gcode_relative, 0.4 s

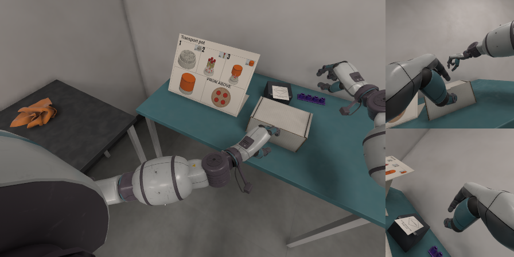R 951 -125 214, 61 42 -67, 49 46 74, 11, tips 22 36 153, 23 80 155, 9 54 93. L 596 -29 132, 68 -47 -57, -62 5 -78, 28, tips 22 -25 153, 22 -92 155, 8 -54 93. Base. Head 29 50. Camera 121 38 675, 56 31 -77, 48 -88 0

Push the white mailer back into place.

T1 G91 G1 X0.5 Y0.4 Z-0.2 A0.0 B0.0 C0.0 S10.3
T2 G91 G1 X66.9 Y-1.7 Z9.8 A4.6 B18.3 C3.5 S52.9
T2 M100 (thumb) -0.1 13.8 0.1
T2 M100 (index) -0.2 -13.7 0.1
